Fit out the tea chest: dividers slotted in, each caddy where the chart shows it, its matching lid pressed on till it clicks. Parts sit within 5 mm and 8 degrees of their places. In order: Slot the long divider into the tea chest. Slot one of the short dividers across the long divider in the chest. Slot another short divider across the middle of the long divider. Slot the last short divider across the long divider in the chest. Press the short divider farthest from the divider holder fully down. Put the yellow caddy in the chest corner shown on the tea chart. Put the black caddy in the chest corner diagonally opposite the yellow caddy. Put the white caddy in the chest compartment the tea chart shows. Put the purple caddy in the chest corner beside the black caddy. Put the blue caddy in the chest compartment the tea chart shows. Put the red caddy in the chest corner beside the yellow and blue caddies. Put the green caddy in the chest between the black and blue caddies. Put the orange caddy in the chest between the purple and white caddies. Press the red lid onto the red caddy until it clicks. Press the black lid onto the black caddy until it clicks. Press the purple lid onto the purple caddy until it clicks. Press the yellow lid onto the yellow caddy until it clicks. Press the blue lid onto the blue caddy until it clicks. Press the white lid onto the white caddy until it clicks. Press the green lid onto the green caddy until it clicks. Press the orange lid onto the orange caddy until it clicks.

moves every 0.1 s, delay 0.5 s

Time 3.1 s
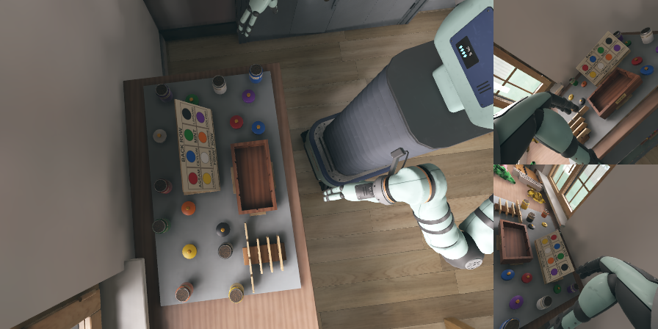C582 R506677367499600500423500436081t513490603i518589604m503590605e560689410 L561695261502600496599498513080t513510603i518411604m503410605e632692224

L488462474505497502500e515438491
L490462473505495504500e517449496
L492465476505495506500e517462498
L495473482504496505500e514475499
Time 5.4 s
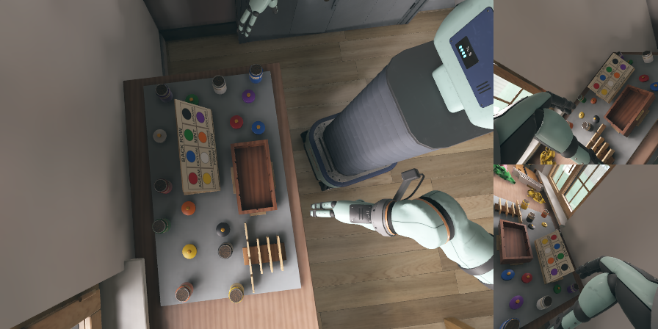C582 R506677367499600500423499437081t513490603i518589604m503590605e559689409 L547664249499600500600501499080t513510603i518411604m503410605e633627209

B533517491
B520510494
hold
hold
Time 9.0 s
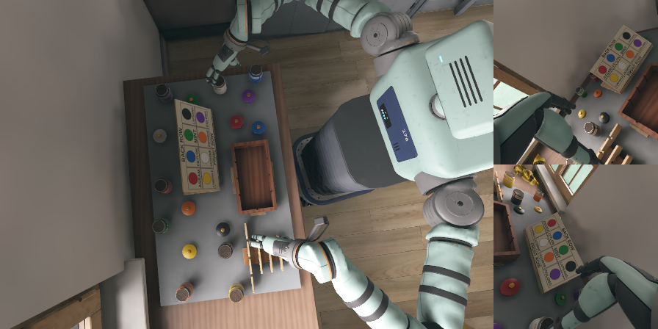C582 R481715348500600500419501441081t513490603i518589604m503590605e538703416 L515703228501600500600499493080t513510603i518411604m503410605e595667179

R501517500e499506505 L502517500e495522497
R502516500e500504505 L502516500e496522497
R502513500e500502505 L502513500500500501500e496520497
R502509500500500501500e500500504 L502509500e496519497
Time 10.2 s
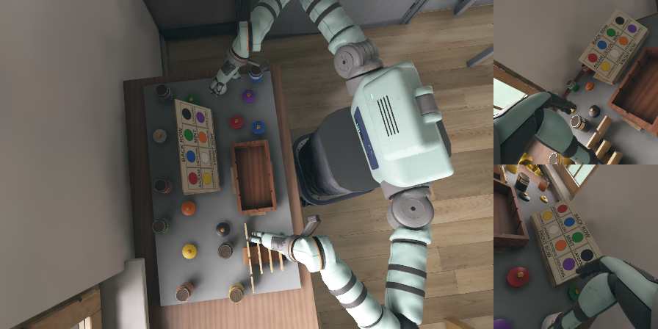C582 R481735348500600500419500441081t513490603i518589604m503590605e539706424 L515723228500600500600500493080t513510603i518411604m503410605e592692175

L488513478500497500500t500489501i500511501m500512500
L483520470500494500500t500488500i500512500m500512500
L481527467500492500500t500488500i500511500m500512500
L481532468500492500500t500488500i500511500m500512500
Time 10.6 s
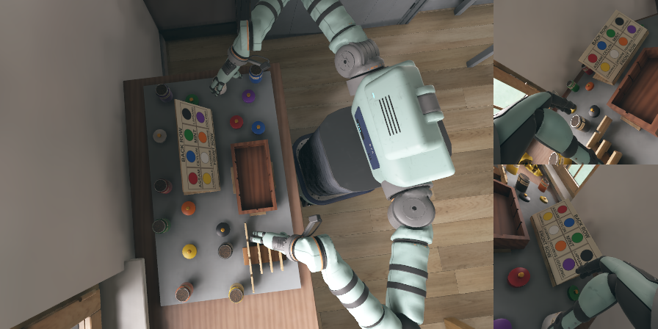C582 R482735349500600500419500441081t513490603i518589604m503590605e539706424 L516723228500600500600500493080t513510603i518411604m503410605e592692175

L482535470500491501500t500487500i500512500m500512500
L486539475499492501500t500487500i500511500m500512500
L490540482499494500500t500489500i500512500m500512500
L495534490t500490500i500508500m500510500
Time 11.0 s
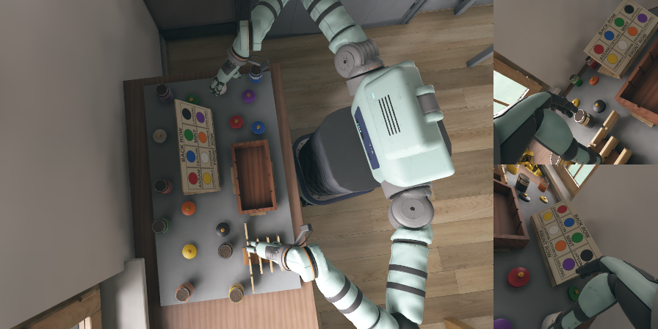C582 R482735349500600500419500441081t513490603i518589604m503590605e539706424 L510728220500600500600500498066t513500605i518422605m503421605e593695174

L499525497500499501500t500497500i500506500m500505500
L501513499t500497500i500504500m500504500
Lt500498499i500503499m500501499
Lt501488497i500508498m500505499
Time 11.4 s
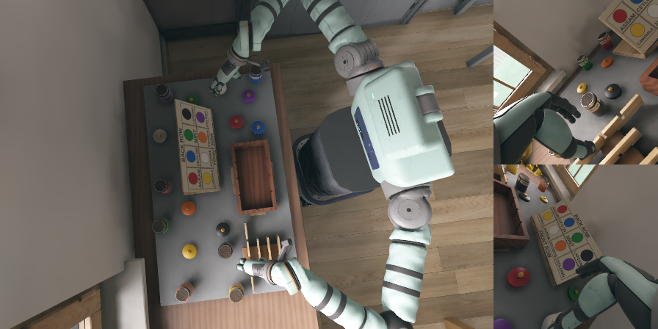C582 R481735349500600500419500441081t513490603i518589604m503590605e539706424 L502744207500600501599500510038t513486605i518436605m504435605e592702173

Lt500499500i500502500m500501500
Lt500493498i500505499m500503499
Lt499504501i500496501m500498500
L500499500
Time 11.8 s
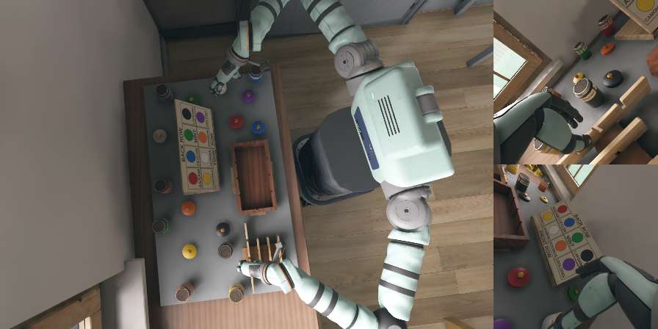C582 R481735348500600500419500441081t513490603i518589604m503590605e539706424 L501756204500600501599500513021t513478605i518444606m504444605e591707173

Li500496501m500498501
Lt500502501
hold
hold
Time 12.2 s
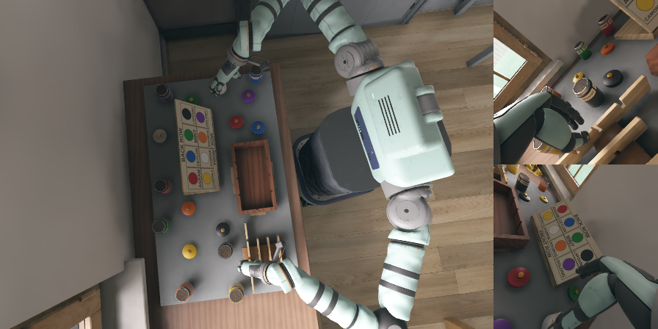C582 R481735349500600500419500441081t513490603i518589604m503590605e539706424 L501756204500600500599500513010t513472603i518450605m504448604e591707173

hold
L500505499
L500512498499500500500
L501514499
L501514500
L501511500
L501506500
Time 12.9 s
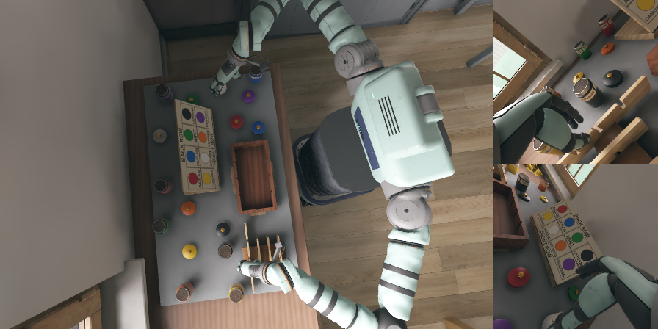C582 R481735349500600500419500441081t513490603i518589604m503590605e539706424 L501756204500600500599500513017t513476605i518446605m504446605e591707173

L501502500
L501500500
hold
hold
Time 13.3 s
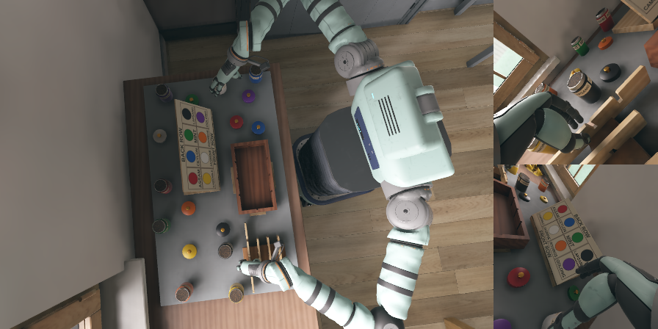C582 R481735349500600500419500441081t513490603i518589604m503590605e539706424 L500762203500600500599500513017t513476605i518446605m504446605e590710173

Lt500497500i500503500m500503500
Lt500494500i500505500m500505500
Li500506500m500505500
Lt500495500i500506500m500505500
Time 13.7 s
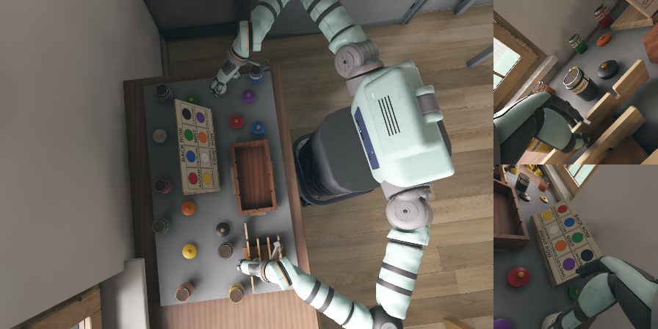C582 R481735349500600500419500441081t513490603i518589604m503590605e539706424 L500765203500600500599500513017t513476605i518446605m504446605e590711173

Lt500495500i500506500m500505500
Lt500495500i500506500m500505500
Lt500500499i500503500m500506500
Lt500496498i500504498m500501499
Lt501490496i499506497m500502498
Lt502483494i499508496m500502497
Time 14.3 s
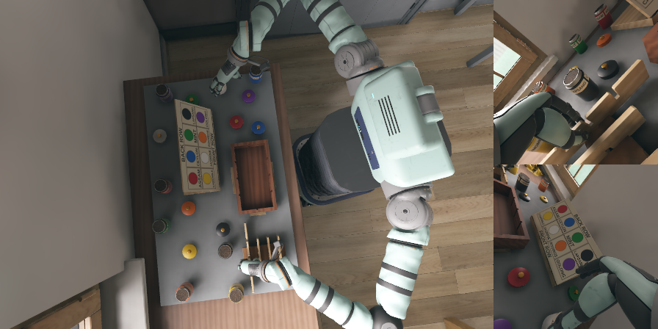C582 R481735349500600500419500441081t513490603i518589604m503590605e539706424 L500765203500600500599500513006t513470605i518451606m504451605e590711173

L501496501m500503498
L501486501i499509496m500504498
L501475503t501487495
L502466515
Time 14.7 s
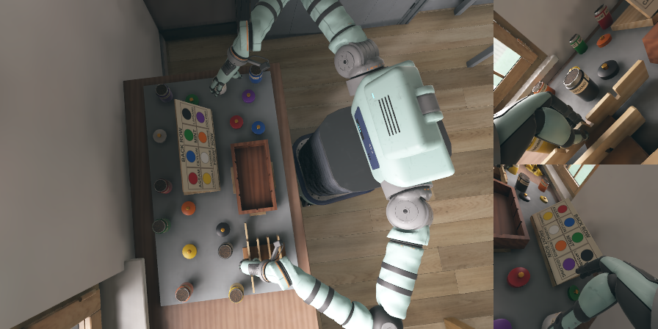C582 R481735349500600500419500441081t513490603i518589604m503590605e539706424 L500764203500600500599500513003t513471605i518455606m503455606e590711173

L503461528
L503464542
L503471552
L504478557
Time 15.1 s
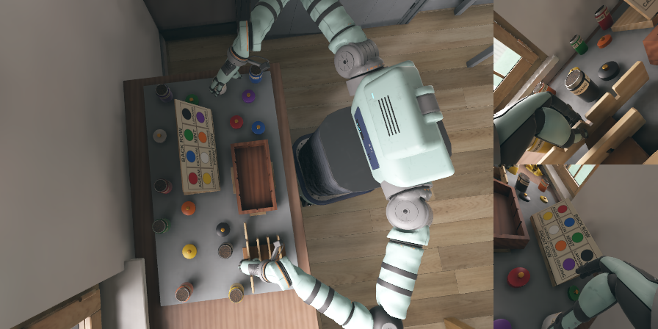C582 R481735348500600500419500441081t513490603i518589604m503590605e539706424 L500762203500600500599500513001t513468604i517454605m503454605e590710173

L504484558
L504489559
L505493560501499500500
L505497560
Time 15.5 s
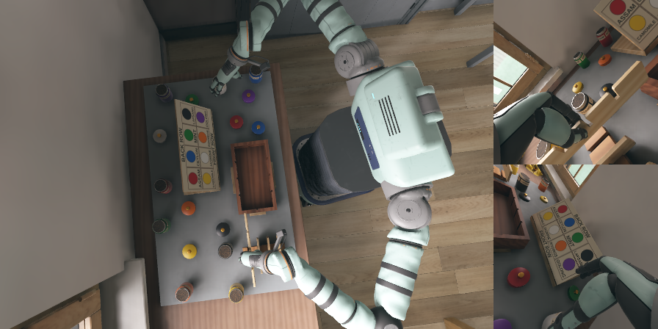C582 R482735349500600500419500441081t513490603i518589604m503590605e539706424 L501747215500600499599500513001t512468604i517454605m503454605e586705175

L504501558
L504507549
L504512538
L503516523
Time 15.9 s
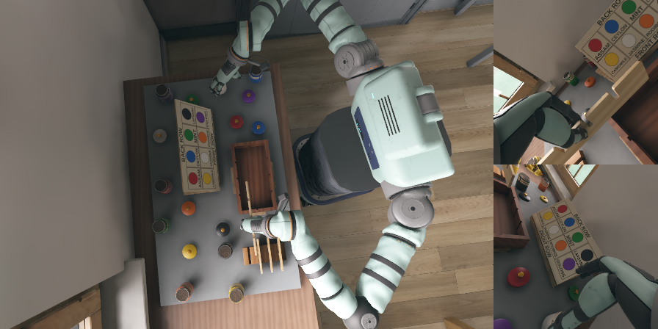C582 R481735349500600500419500441081t513490603i518589604m503590605e539706424 L502740241500600499599500513001t512468604i517454605m503454605e569702183

L502517509
L502510502
hold
hold
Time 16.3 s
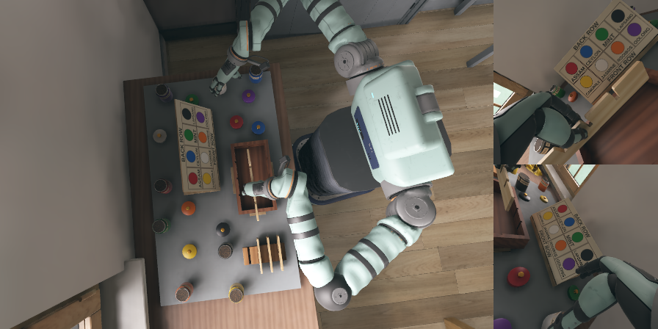C582 R481735349500600500419500441081t513490603i518589604m503590605e539706424 L503742266500600499599500514001t512468604i517454605m503454605e552699199

hold
hold
hold
L501498498
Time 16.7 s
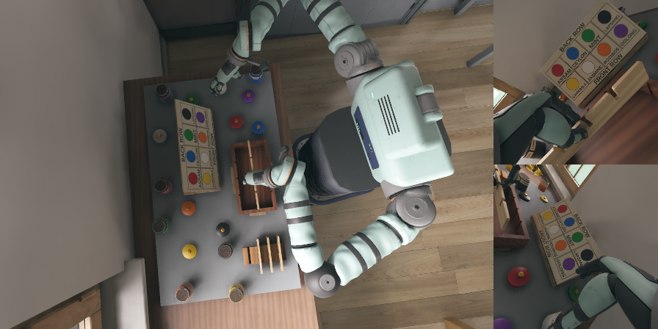C582 R481735349500600500419500441081t513490603i518589604m503590605e539706424 L504748273500600500599500514001t512468604i517454605m503454605e548703204

hold
hold
L502499499
hold
hold
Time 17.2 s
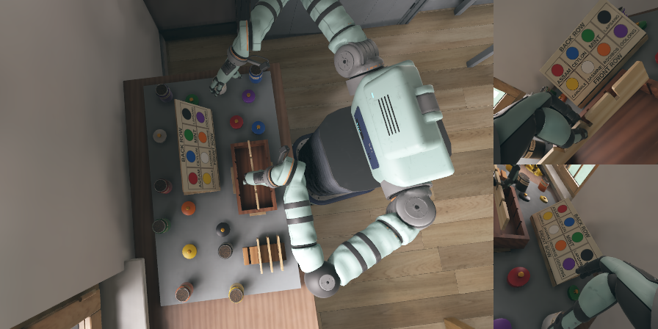C582 R481735349500600500419500441081t513490603i518589604m503590605e539706424 L504748273500600500599500514001t512468604i517454605m503454605e548703204

L502503499501501503500
L502507499501502506500
L502506499501501505500
L502504499
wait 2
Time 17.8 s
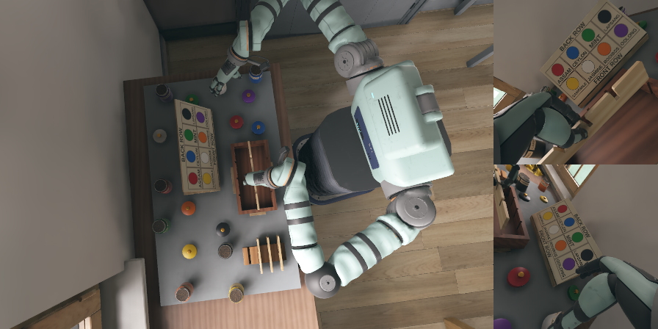C582 R481735349500600500419500441081t513490603i518589604m503590605e539706424 L504748272500600500599500514001t512468604i517454605m503454605e548703203

hold
hold
L501499500
L501500500
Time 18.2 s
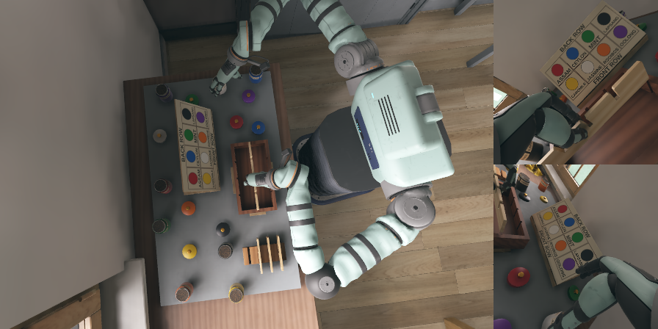C582 R481735349500600500419500441081t513490603i518589604m503590605e539706424 L504752272494600501599506513001t512468604i517454605m503454605e549707202

L501501500
L501501499
L501502499
L502502499
L502502500
L501501500
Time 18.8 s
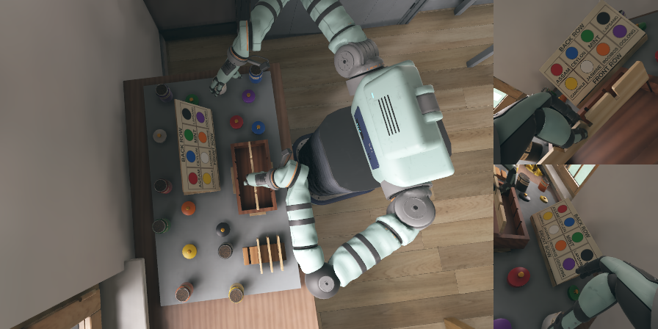C582 R481735349500600500419500441081t513490603i518589604m503590605e539706424 L504752272494600501599506512001t512468604i517454605m503454605e549707202

Lt500487495
hold
hold
L502503499
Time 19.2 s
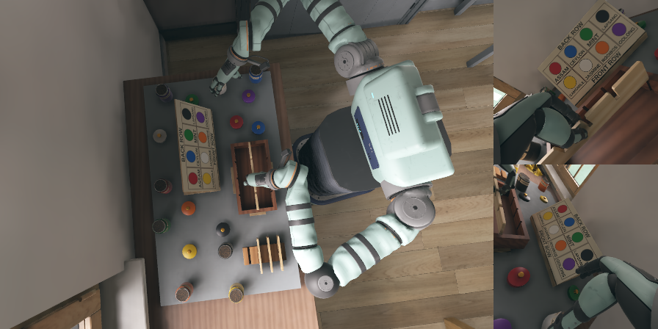C582 R481735349500600500419500441081t513490603i518589604m503590605e539706424 L504754272494600501599506512001t512468604i517454605m503454605e549708202

L502508499
L501511499
L501513499
L501512500
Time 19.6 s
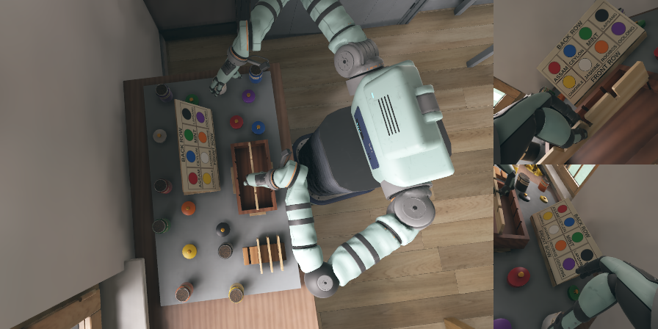C582 R481735349500600500419500441081t513490603i518589604m503590605e539706424 L504754272494600501599506513001t512468604i517454605m503454605e549709202

L502510499
L502507499
L501504499
L501501500
